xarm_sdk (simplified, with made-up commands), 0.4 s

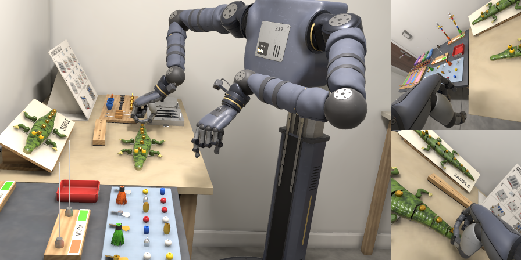R 348 -387 33, 4 -2 -100, 87 -49 5, 0, tips 17 40 105, 20 50 106, 7 43 70, -10 40 63, -21 39 56. L 420 100 103, 0 0 -100, -100 0 0, 34, tips 15 -13 124, 15 -80 125, 6 -43 74, -10 -41 66, -21 -39 60. Base. Camera 1177 1020 527, -58 -76 -29, -81 59 9
right.set_servo_cartesian([348.3, -387.0, 33.0, 177.1, -0.1, 60.8])
right.set_gripper_position(0)
right.move_thumb(17.3, 40.2, 105.1)
right.move_index(19.5, 50.3, 106.4)
right.move_middle(6.7, 43.2, 70.1)
right.move_ring(-9.6, 40.1, 62.6)
right.move_little(-20.5, 38.9, 56.4)
left.set_servo_cartesian([419.6, 100.2, 103.5, 179.9, 0.0, -89.9])
left.set_gripper_position(301)
left.move_thumb(15.3, -12.7, 124.1)
left.move_index(15.1, -80.2, 125.5)
left.move_middle(6.3, -43.2, 73.9)
left.move_ring(-9.8, -40.6, 66.2)
left.move_little(-21.1, -39.1, 59.5)
base.move(0.0, 0.0, 0.0)

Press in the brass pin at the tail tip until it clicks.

right.set_servo_cartesian([346.0, -382.7, 25.6, 177.5, 0.0, 60.9])
right.set_gripper_position(3)
right.move_thumb(23.3, 69.7, 80.2)
right.move_index(26.6, 24.5, 81.6)
right.move_middle(6.7, 43.3, 65.1)
right.move_ring(-9.6, 40.1, 58.6)
right.move_little(-20.9, 39.9, 53.1)
left.set_servo_cartesian([420.4, 99.6, 103.2, 179.9, 0.0, -89.9])
left.move_thumb(15.0, -12.5, 124.1)
left.move_index(14.7, -80.4, 125.4)
left.move_middle(6.3, -43.7, 73.4)
left.move_ring(-9.9, -40.6, 65.7)
left.move_little(-21.5, -38.7, 59.0)
